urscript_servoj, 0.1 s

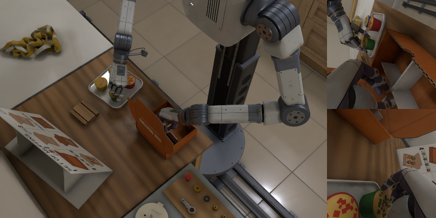R joints -8 51 -41 104 18 -18 -15, 384 -229 820, 38 -13 -92, 49 87 8, 47, tips 15 5 124, 15 89 126, 6 44 74, -10 40 66, -21 39 60. L joints -7 29 -42 106 38 -35 -71, 354 44 834, 50 -8 -86, 6 100 -5, 15, tips 15 -32 124, 24 -61 125, 6 -62 125, -10 -42 59, -22 -40 52. Torso joints 876. Base. Camera 830 613 2164, -34 -41 -85, -76 65 0
servoj([-0.1382, 0.8842, -0.7201, 1.8209, 0.3221, -0.3202, -0.2594]) # right
rq_move(131) # right
set_thumb([0.015, 0.005, 0.124]) # right
set_index([0.015, 0.089, 0.126]) # right
set_middle([0.006, 0.044, 0.074]) # right
set_ring([-0.010, 0.040, 0.066]) # right
set_little([-0.021, 0.039, 0.060]) # right
servoj([-0.1196, 0.5089, -0.7305, 1.8496, 0.6688, -0.6124, -1.2392]) # left
rq_move(216) # left
set_thumb([0.015, -0.032, 0.124]) # left
set_index([0.024, -0.061, 0.125]) # left
set_middle([0.006, -0.062, 0.125]) # left
set_ring([-0.010, -0.042, 0.059]) # left
set_little([-0.022, -0.040, 0.052]) # left
set_torso([0.876])
set_base([0.000, 0.000, 0.0000])

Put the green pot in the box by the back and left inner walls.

servoj([-0.1360, 0.8826, -0.7215, 1.8186, 0.3225, -0.3194, -0.2598]) # right
servoj([-0.1583, 0.5278, -0.7079, 1.9377, 0.6272, -0.6564, -1.1954]) # left
rq_move(212) # left
set_thumb([0.015, -0.031, 0.124]) # left
set_index([0.024, -0.063, 0.125]) # left
set_middle([0.006, -0.063, 0.125]) # left
set_ring([-0.010, -0.040, 0.064]) # left
set_little([-0.021, -0.039, 0.058]) # left
set_base([0.000, 0.000, 0.0003])
